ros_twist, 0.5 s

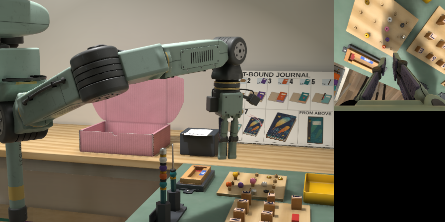R 715 133 109, -1 0 -100, 51 -86 -1, 17. Camera 898 -979 369, -28 95 -14, 96 29 0

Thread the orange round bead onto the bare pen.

twist: {linear: {x: 0.006, y: 0.048, z: -0.100}, angular: {x: -0.01, y: -0.01, z: -0.29}}
gripper: {position: 0.017}
